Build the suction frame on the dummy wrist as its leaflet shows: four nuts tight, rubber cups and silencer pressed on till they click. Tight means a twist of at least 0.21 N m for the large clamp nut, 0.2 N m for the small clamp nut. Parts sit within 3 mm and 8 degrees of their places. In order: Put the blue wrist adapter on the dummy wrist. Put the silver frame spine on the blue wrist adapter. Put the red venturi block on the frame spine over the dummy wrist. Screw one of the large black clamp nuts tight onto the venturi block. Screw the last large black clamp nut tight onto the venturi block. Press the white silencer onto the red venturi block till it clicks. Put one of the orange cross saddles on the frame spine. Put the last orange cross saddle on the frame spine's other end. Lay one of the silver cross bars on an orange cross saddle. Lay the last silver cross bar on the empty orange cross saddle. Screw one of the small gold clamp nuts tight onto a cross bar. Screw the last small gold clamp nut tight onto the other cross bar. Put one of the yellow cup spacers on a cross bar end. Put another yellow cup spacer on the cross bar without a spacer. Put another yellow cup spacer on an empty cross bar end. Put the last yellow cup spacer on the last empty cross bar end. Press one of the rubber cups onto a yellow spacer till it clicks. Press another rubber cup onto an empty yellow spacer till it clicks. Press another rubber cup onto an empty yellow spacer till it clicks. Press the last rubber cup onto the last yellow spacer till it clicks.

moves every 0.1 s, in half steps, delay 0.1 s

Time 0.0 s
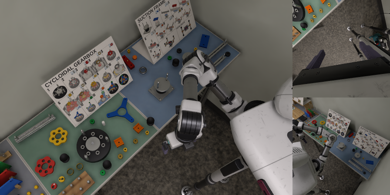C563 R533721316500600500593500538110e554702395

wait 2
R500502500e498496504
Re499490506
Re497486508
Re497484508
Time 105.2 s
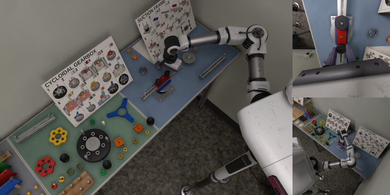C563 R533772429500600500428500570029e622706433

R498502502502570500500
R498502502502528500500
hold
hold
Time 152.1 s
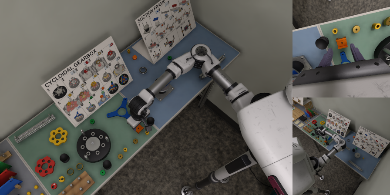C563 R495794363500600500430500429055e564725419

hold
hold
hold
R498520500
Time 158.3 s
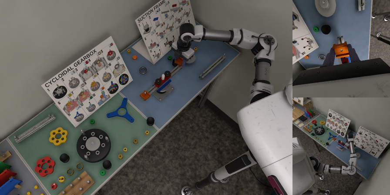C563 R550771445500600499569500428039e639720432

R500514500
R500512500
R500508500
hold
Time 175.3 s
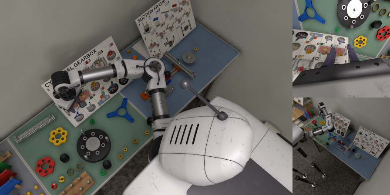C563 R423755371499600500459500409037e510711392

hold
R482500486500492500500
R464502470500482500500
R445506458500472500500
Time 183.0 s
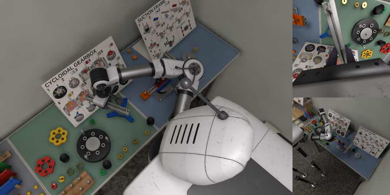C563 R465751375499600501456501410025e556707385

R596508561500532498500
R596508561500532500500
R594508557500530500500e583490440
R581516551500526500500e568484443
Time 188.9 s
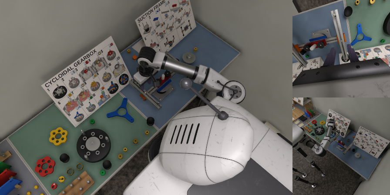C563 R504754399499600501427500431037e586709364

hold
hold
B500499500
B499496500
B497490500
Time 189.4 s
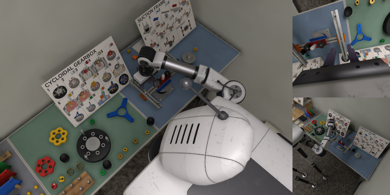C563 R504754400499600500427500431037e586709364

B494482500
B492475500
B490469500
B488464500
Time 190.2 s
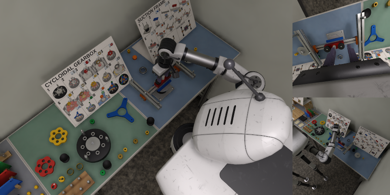C563 R529754412499600500427500431037e611709377

B488462500
B489466500
B490471500
B492477500
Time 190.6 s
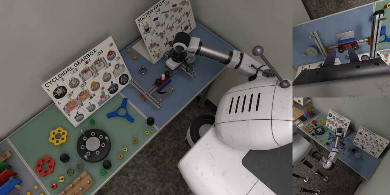C563 R542754419499600500427499431037e625709384

B494483500
B497491500
hold
hold
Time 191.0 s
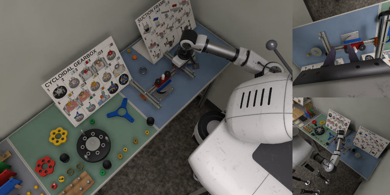C563 R547754421499600500427499431037e629709386

hold
hold
hold
R479500492500490500500
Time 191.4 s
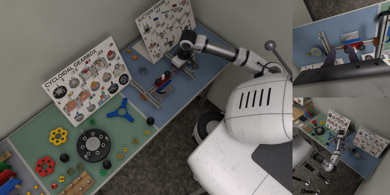C563 R547754421499600500427500431037e629709386

R458500485500480500500
R439502475500470500500
R432504468500464500500
R429508462500460500500
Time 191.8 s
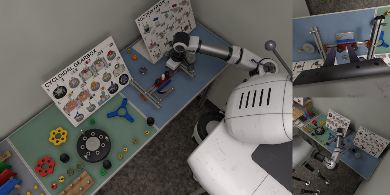C563 R535755416499600500442500419037e622708392

R432510458500460500500
R438512453500460500500
R441514449500460500500
R443516444500460500500
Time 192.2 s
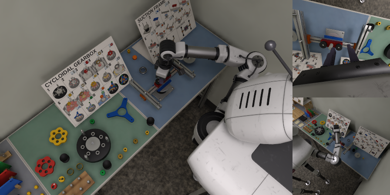C563 R522757407499600500468500405037e611709400

R445518442500458502500
R448520440500458502500
R452522437500460500500
R456524433500460500500
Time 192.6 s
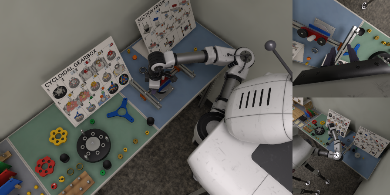C563 R511761395499600500497500400037e600710406

R457524431500460500503
R459524428500460500500
R459526428500460500500
R461528428498460500500
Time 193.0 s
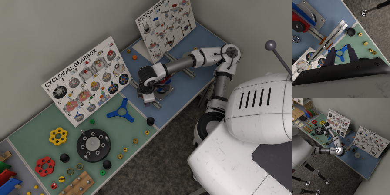C563 R502767380499600501526501403040e586711412

R461528426498460500500
R461526426500460500500e415516516
R461526428500460502500
R461526428500460500500
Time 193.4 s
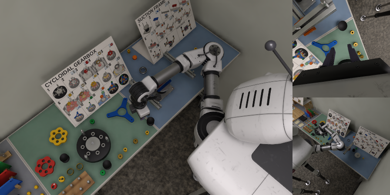C563 R493773363499600500555501417040e569714415

R461526426500460500500
R459526426500460500500
R461528428500460500500
R461528428500460500500
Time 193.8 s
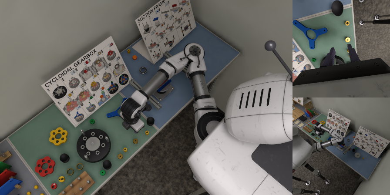C563 R485779348500600501577500436040e549716414

R461526426498460500500
R461526426498460500500
R461528428500462502500
R464534434500464502500
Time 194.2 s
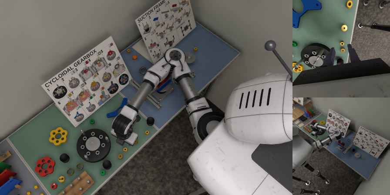C563 R477784335500600500590500457040e529719408

R467538442500468500500
R479546460500478500500
R490548481
R498532496
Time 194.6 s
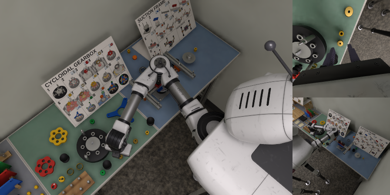C563 R472793326500600501596500473040e517723403

R500510500498500500500
hold
hold
hold
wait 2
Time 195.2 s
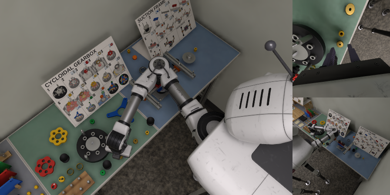C563 R472794326500600500596500473040e518724403

R498500498
hold
hold
hold
R498522500e498516500
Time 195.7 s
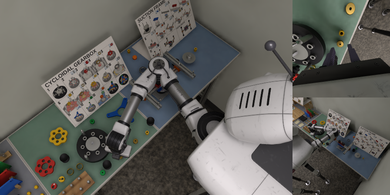C563 R472794326500600500596500473040e517724403

R496544502500498500500e498530500
R496554502
R496548502
R496528500
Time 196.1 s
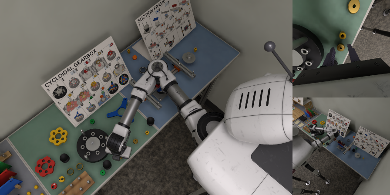C563 R471804326500600500596500474040e517730402

hold
hold
R502500500500500500460
hold
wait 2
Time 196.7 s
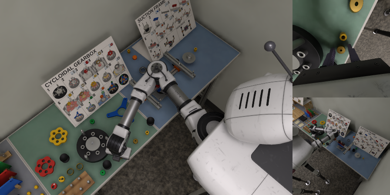C563 R471805326500600500596500474040e517731402

hold
hold
hold
hold
R500472500
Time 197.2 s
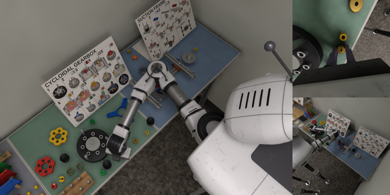C563 R471805326500600500596500474025e517731402

R500440500
R502410502500496500500
R511398505500492500500
R527398509502480500500
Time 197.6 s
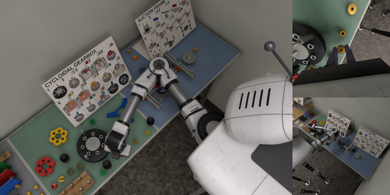C563 R472789326499600500597500476025e519722403

R544410513502470500500
R552422516500462500500
R553430520500460498500e549484522
R548440526500460498500
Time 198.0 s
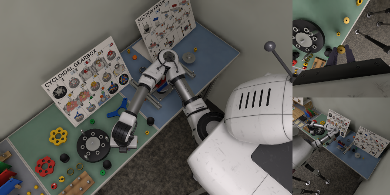C563 R482771330499600500600501501025e528714407

R543452535500460498500
R538462548500460498500
R533468556500460500500
R530476563502460500500
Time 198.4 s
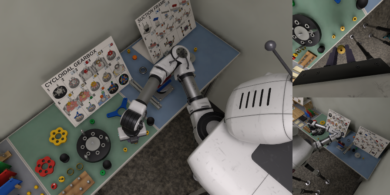C563 R490763339499600500596501529025e542716412

R526482567502460500500e581504516
R523486574502460498500e586492512
R522488578500460498500e593486507
R518492580500460500500e595486503
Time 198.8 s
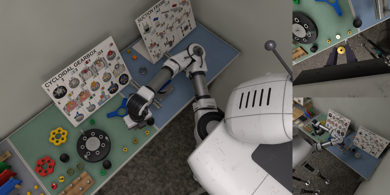C563 R495759354500600500583500555025e559716415

R516496583500460500500e585500500
R517498587502460500500e580496494
R515500589502460500500e573496491
R515500589502460500500e571484487
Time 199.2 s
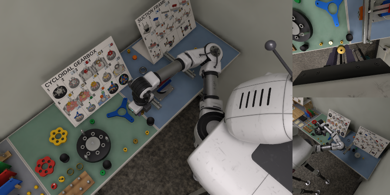C563 R499759371500600500565500576025e577715414

R515498587500460500500e561492487
R515498589500460500500e551508490
R515502587502460500500
R512508579502464500500
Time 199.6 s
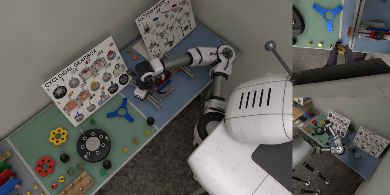C563 R502759390500600500540500591025e588716412

R510518563502470500500
R507532539500482500500
R502540518500492500500
R500528504
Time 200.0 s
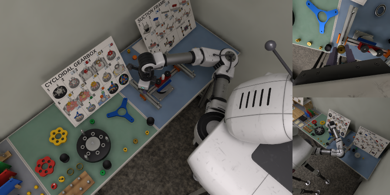C563 R504766399500600500527500596025e591722412

hold
hold
R500500500
hold
R497502504
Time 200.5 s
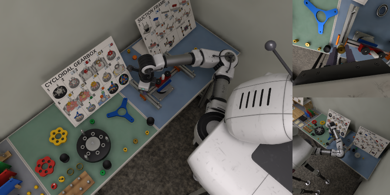C563 R504766399500600500527500596025e592723412

R495502507
R495506507
R496508502
R500510500
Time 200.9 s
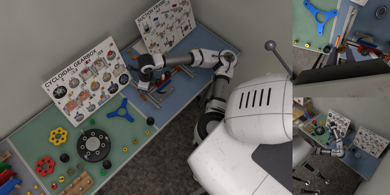C563 R503767400500600500527500596025e591723412

R500512500
R500512500
R500512500
R500512500
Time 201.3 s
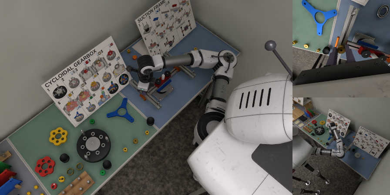C563 R503770400500600500527500596025e591725412

R500512500
R500508500
hold
hold
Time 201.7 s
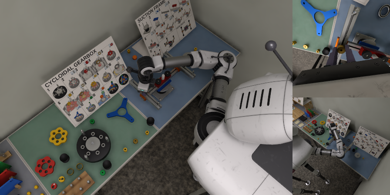C563 R503771400500600500527500596025e591725412

R500504500502514500500
R500502502502536500500
R500502502500568500500
R500502502500596500500
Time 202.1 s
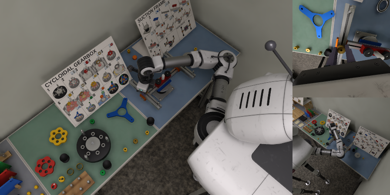C563 R503771400500600500549500587025e591724412

R500502500500612500500
R500502500500616500500
R500502500500614500500
R500502500500614500500
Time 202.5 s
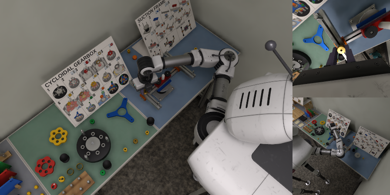C563 R503771400500600501597500525025e592720411

R500502500500614502500
R498502500500614502500
R498502500500614500500
R498502500500614500500
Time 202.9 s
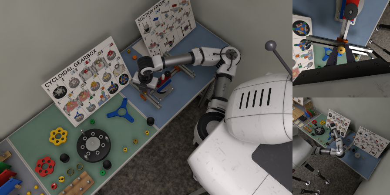C563 R503771400500600500584500446025e592715411

R498502500500614502500e502484496
R498502500500614502500
R498502500500614502500
R496502500500614500500
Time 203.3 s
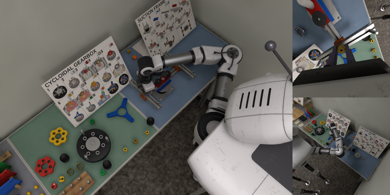C563 R503771400500600500519500402025e593710409

R496502500502614500500
R496502500502614500500
R498502502502614502500
R498502502500614502500
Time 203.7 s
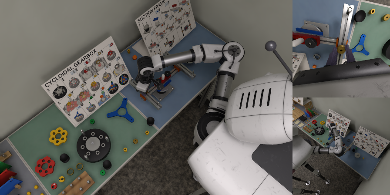C563 R503771400500600500441500419025e592704408

R498502502500614502500e497474492
R498502502502614500500e496482497
R498502502502614500500e498504502
R498502502500614500500
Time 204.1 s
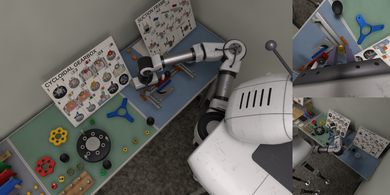C563 R503771400500600500400500497025e592701407

R498502502500614500500e498494498
R498502502502614500500e498504502
R500502502502614500500e500504502
R500502502500606500500
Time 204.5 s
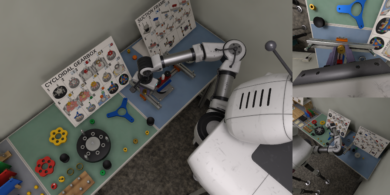C563 R503771400500600500422500563025e592701407

R500502502500570500500
hold
hold
hold
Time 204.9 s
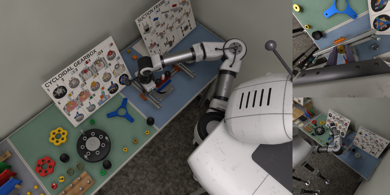C563 R503771400500600500445500584025e591698406

R500502502502500500510
R500502502500500500508
hold
hold
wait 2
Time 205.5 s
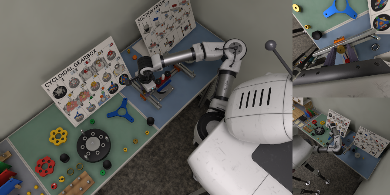C563 R503771400500600500446500584035e592698406

R500500500502474500500
R500500500500430500500
R500500500500398500500
R500500500500386500500
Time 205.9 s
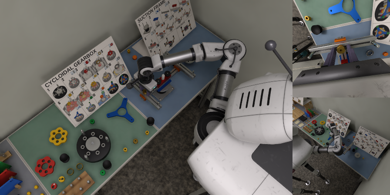C563 R503771400500600500416500555033e592702407

R500500500500384500500e501536510
R500498500500384500500
R500500500500386500500
R500500500500386500500
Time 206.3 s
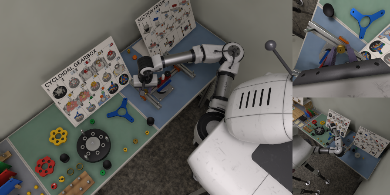C563 R503771400500600500403500476033e592708409

R500500500500384500500
R498500500500384500500
R500500500502384500500e499532506
R500500500502384500500
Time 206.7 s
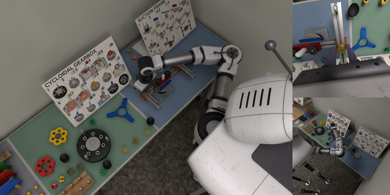C563 R503771400500600501462501408033e592714410

R500500500500384500500
R500500500500384498500
R500500500500386498500
R500500500500386500500
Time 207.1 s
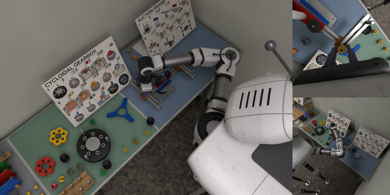C563 R503771400500600501532500405033e592718411

R500500500500384500500
R500500500500384500500
R500500500500384498500
R500500500500384498500
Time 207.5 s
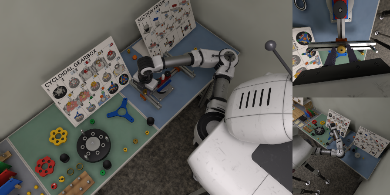C563 R503771400500600501592500460033e592722412

R500500500500384500500
R500500500500386500500e498526502
R500500500500386500500
R500500500500384498500e502486500
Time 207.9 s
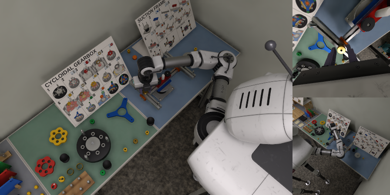C563 R503771400500600500592500540033e591727412

R500500500500384498500e500472498
R500500500500384500500
R500500500500408500500
R500498502500454500500
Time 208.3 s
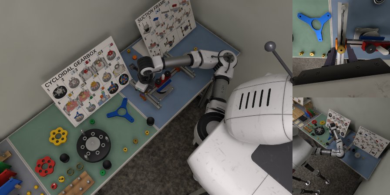C563 R503771400500600500538500593033e591724412

R500500500
R500502498500500500500
R500502500500500500467
R500500500
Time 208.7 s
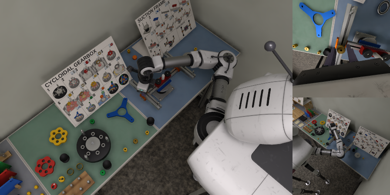C563 R503771400500600500533500595033e591725412

hold
hold
hold
hold
R500500502500524500500
